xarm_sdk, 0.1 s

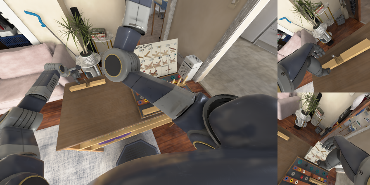R 567 -159 521, 2 0 -100, 100 0 2, 49, tips 15 15 124, 21 79 125, 4 79 125, -12 80 122, -28 81 109. L 737 272 108, -1 0 -100, -100 1 1, 54, tips 15 -13 124, 21 -81 125, 4 -82 125, -12 -82 122, -27 -84 110. Base. Head -19 56. Camera 103 -22 670, 53 -18 -83, -32 -95 0
right.set_servo_cartesian([566.6, -159.4, 521.2, 179.1, 0.1, 90.0])
right.set_gripper_position(437)
right.move_thumb(15.1, 14.9, 124.0)
right.move_index(21.0, 79.5, 125.0)
right.move_middle(4.1, 79.1, 124.7)
right.move_ring(-12.4, 80.0, 121.7)
right.move_little(-27.6, 81.4, 109.5)
left.set_servo_cartesian([736.7, 272.3, 108.3, 179.6, 0.2, -90.5])
left.set_gripper_position(475)
left.move_thumb(15.1, -12.9, 124.1)
left.move_index(20.9, -81.4, 125.5)
left.move_middle(4.1, -81.6, 125.3)
left.move_ring(-12.4, -82.0, 121.6)
left.move_little(-27.4, -83.5, 109.6)
base.move(0.0, 0.0, 0.0)
head.move(-18.8, 55.9)

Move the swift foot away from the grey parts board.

right.set_servo_cartesian([566.2, -159.3, 521.4, 179.1, 0.1, 90.0])
right.set_gripper_position(441)
right.move_thumb(15.2, 14.6, 124.1)
right.move_index(20.9, 79.6, 124.9)
right.move_middle(4.1, 78.4, 124.8)
right.move_ring(-12.4, 79.6, 121.7)
right.move_little(-27.6, 81.5, 109.5)
left.set_servo_cartesian([740.4, 271.8, 103.6, 180.0, -0.1, -90.5])
left.set_gripper_position(477)
left.move_thumb(15.2, -12.6, 124.2)
left.move_index(20.9, -81.6, 125.6)
left.move_ring(-12.4, -81.8, 121.6)
base.move(0.0, 0.1, 0.0)
head.move(-18.7, 55.8)
